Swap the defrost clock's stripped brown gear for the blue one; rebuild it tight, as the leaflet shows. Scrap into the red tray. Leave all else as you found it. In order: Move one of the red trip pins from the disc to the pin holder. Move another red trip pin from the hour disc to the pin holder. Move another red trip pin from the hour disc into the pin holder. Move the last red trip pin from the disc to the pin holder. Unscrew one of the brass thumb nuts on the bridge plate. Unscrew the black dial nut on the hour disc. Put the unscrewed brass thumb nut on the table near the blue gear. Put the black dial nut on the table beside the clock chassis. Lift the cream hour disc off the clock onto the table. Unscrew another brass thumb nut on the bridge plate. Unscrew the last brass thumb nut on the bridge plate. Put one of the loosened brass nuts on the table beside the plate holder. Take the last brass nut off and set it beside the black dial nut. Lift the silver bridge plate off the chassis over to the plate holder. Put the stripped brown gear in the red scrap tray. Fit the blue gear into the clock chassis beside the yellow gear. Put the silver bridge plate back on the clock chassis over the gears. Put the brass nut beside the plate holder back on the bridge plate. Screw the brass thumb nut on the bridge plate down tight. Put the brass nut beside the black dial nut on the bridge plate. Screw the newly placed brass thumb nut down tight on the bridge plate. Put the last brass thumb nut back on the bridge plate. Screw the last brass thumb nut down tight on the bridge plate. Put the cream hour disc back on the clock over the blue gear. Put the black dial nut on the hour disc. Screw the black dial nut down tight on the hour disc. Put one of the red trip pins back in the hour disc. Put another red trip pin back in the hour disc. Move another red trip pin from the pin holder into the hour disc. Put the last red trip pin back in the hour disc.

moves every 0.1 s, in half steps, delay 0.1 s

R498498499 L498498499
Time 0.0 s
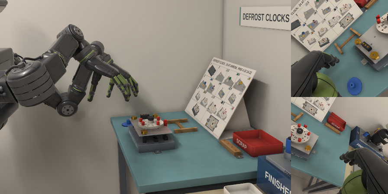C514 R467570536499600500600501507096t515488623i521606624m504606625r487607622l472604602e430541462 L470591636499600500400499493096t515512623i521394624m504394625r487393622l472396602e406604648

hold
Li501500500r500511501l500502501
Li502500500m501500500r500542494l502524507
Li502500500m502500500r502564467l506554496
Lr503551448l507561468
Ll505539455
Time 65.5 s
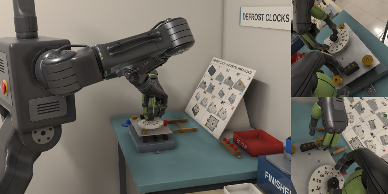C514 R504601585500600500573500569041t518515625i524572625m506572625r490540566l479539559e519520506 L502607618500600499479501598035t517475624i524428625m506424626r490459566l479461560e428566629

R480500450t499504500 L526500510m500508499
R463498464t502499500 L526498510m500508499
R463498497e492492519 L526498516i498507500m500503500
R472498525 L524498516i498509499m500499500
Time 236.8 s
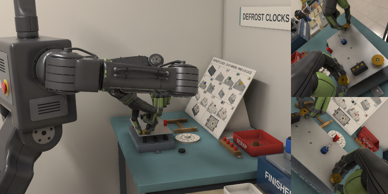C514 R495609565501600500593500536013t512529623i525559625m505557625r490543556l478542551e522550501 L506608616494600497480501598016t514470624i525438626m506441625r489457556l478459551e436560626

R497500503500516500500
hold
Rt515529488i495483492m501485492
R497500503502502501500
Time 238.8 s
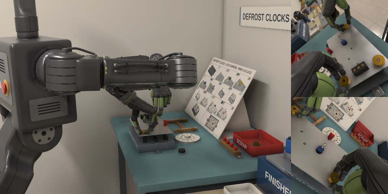C514 R495609564501600499596500527016t516526624i523563625m505551621r490543556l478542551e522544505 L507607616494600498482501598022t515474625i524435626m506439625r489457556l478459551e437560625

R495498509502496501500t500495501i500511500m501523502r500498507l501498505 L484498499501500496500t500503500i500495500m500493500r501503505l501503504
R496496501500496500500t500501501i500505500m501507501l501497504 L465496492505494489500i499499500r500501506l501501505
R497488497i500503500m500499501r500500504l501498505 L469496478505492489500
R497474497t499505500m500499500r500499504l500499504 L493496467t500499500r500500504l501500503
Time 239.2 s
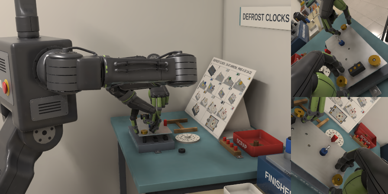C514 R495609566500600500596500530042t516519624i524574625m506577625r490541562l478540555e522543505 L504607616498600499481501598036t515479625i524428626m506429625r490460561l478461555e431562630

R501470498500494500500t499504500i500496500m500495500 L517498472
R501476496500482500500 L523498492r500500502l500500502
R501486496500472500500t500502500i500496500 L525498501t498496499
R501494498500468500500t500504499i500499500 L524498497l500500501
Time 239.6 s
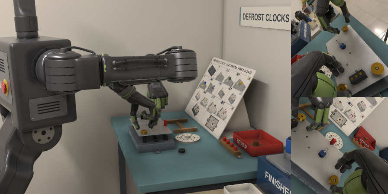C514 R494604566500600500592500538032t515524625i524571625m506571625r490540566l478539559e523539502 L505607612500600500479500598040t520483625i524428626m506429625r490460565l479461559e431563629

R499498498500466500500t501512497i499496499m500496498r500501498l501501498 L528498504t494492499
R501498496502464501500t500499500i500498500m500499500r500501500l501500500 L533496522t494489499
R500498494500464500500t500496501 L521496540t496490499
R499496496500466500500r500500501 L499496552t500499500
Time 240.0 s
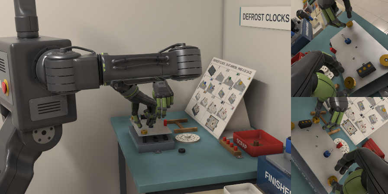C514 R495603566500600500581500558022t515531623i523568625m506568624r490541565l479539558e524537496 L511607615500600499479501598035t514478624i524428626m506429625r490460566l478461559e437560625

R496496499500466500500 L482498538502500499500t502502500
R496498501500464500500 L475498507t502504500
R498498499500464500500 L470498489
R499498498500464500500 L466498488
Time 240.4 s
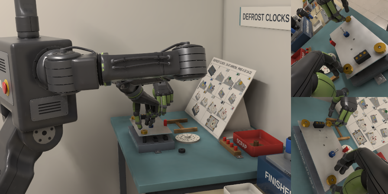C514 R495603566500600500560500580030t515524625i524569625m507569625r490541566l479539559e526535486 L509607621501600500479500598035t514478624i522426626m506429625r490460566l478461559e435560627

R497498497500466500500 L462500493i502505499
R496498499500470500500 L464500495i502508499e471506520
R498502501500478500500 L471500487i501508498
R498510501500486500500 L478500475i500506499
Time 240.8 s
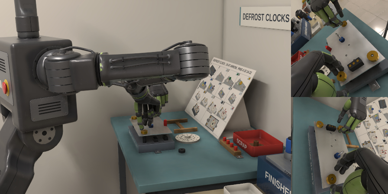C514 R495603565500600500541500591030t515524625i524569625m507569625r490541566l479539559e526534481 L504607619501600500479500598038t514478624i524426626m506425626r490460566l478461559e429562631

R498510501500494500500 L489502474i499500500m501505499
R498504499500498500500 Li500498501m500502500
L498498493i500497500m501500500
Li500498500m500499500
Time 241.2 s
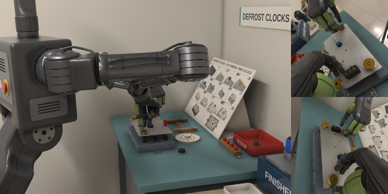C514 R494605566500600500535500594030t515524625i524569625m507569625r490541566l479539559e526535481 L501607615500600501479500598034t514479624i524430625m506429625r490460566l478461559e426564632

hold
hold
R498500499500496500500 L507498483
R500502500500492500500 L517498470
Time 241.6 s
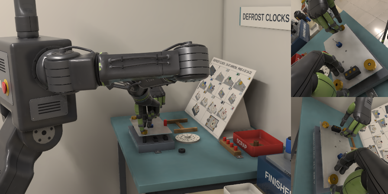C514 R494605565500600500535500594030t515524625i524569625m507569625r490541566l479539559e526535480 L501607615500600500479500598036t514479624i524428625m506428625r490460566l478461559e427564632

R501506498500488500500 L521498479
R499510498500482500500 L521496498
R499512498500478500500e500494492 L523498501t497494500
R501512498502480501500e500490494 L525498499t494493499
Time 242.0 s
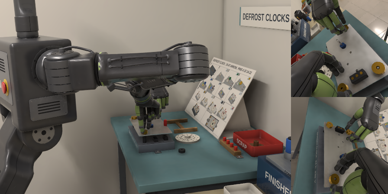C514 R494607566500600499524500597030t515524625i524569625m507569625r490541566l479539559e526534479 L506607612500600500479500598041t519484625i524428625m506428625r490460566l478461559e432563628

R501508498502486501500e499498498 L530496511t494490499
R501504498500490500500t500506500i500496500m500495500 L531496530t495488499
R499500498 L511498547t499495500
Rt500506500i500496500m500495500 L491496552t501501500
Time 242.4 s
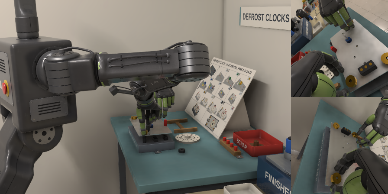C514 R495609566500600500514500599028t515525625i524568625m507568625r490541566l479539559e526534478 L512607616500600500479500598034t513476624i524428625m506428625r490460566l478461559e438560624

R496500499500504500500t500500499i500496500m500495500 L479498527t502503500
Ri500496500m500495500 L471498498t502503500
R498500499500504500500i500495500m500495500 L468500488
R496500499i500495500m500495500 L463500491i501502500
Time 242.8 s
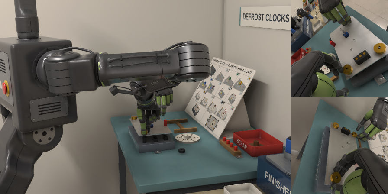C514 R495609565500600500515500599020t515527624i524564625m507561625r490541566l479539559e526534478 L509607621501600500479500598035t515477624i523427625m506428625r490460566l478461559e436559626

R496500499498504499500t501506499i499497499m500498499 L464500495i501506500
R494502498498504499500t502518495i498492497m499493496r500500498l500501498 L466498494i501508499e474506517
Rt503529490i497486494m499488493r500500497l500500497 L474500482i500508499e482506511
R496500499t504530488i497484494m499486493l501500497 L484500470m500505499e488508505
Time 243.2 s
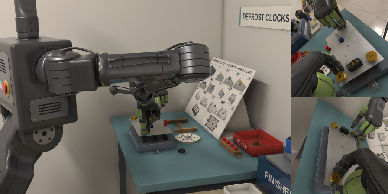C514 R495609565500600500518500598017t515529624i524562625m506559625r490541566l479539559e526534478 L503607619501600500479500598038t515478624i524427626m506424626r490460566l478461559e429562631

Rt505530488i497483494m499486493r500500497l501500497 L490500476i500499500m500505499
Rr500500497 Lm500501500
Rl500500498
Rm500487494r500500497l500500498
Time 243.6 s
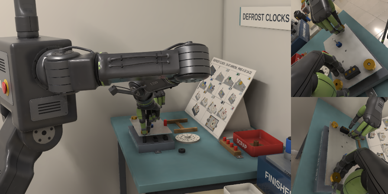C514 R495609565500600500518500598014t513530624i523562625m505558624r490540562l479539555e526534478 L501607615500600501479499598034t515478624i524429625m506429625r490460566l478461559e426564632

hold
R496500499500502500500r500501497l500501498
hold
R496500499500504500500
R496500501500506500500t506530488r499501498l500501499
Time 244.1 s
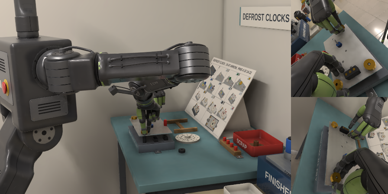C514 R495609565500600500519500598014t513530624i523562625m505557625r490541558l479540552e526534478 L501607615500600500479500598035t515478624i524429625m506428625r490460566l478461559e426564632

R496500501500518500500
R496500499500532500500
R496500501500538500500
R496500501500540500500r500501499l500501500
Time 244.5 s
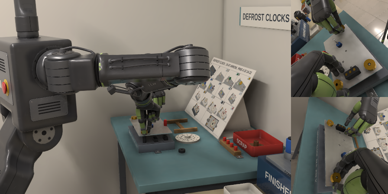C514 R495609565500600501532500595014t511530623i523561625m505558625r490542556l478541551e526537480 L501607615500600500479500598035t515478624i524429625m506428625r490460566l478461559e427564632

R498500499500540500500
R498500499500540500500t512530488m500486493
R498500499500542500500
R498500501500540500500t515529488
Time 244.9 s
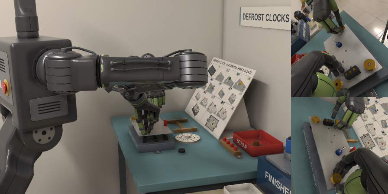C514 R495609565500600501560500580012t507531623i524560625m505557625r490543556l478542551e526541487 L501607615500600500479500598035t515478624i524429625m506428625r490460566l478461559e427564632

R493500502500536500500
R493498502500532500500t516529488i498484494m500490495
R493498504500528500500
R492498506500526500500
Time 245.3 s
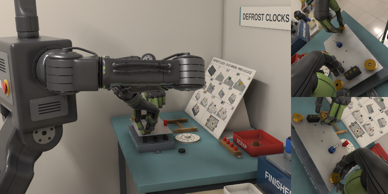C514 R496609565500600501578499562009t507533622i525560625m505554623r490543556l478542551e525544494 L502607615500600500479500598035t515478624i524429625m506428625r490460566l478461559e427564632

R492498506500520500500t518528488i496483493m500493496
R492498506499514502500t519531487i495480492m500489495
R492498506499510502500t512529488i495483494m500488494
R491498508500510500500
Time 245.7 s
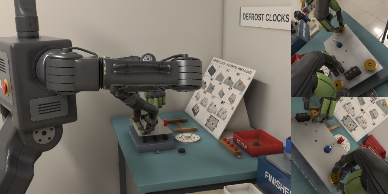C514 R496609564500600500585500552007t506534622i526559625m505553623r490543556l478542551e524545496 L502607615500600500479500598035t515478624i524429625m506428625r490460566l478461559e427564632

R491500508500510500500
R491500508499510502500
R489500507499516502500t514524490
R488498507499522502500
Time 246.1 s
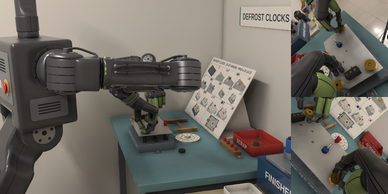C514 R496609565501600500589499545001t503539621i525558625m506552623r490543556l478542551e523545498 L502607615500600500479500598035t515478624i524429625m506428625r490460566l478461559e427564632

hold
R489500507500504500500
Rt513515494i496484494m499487494
hold
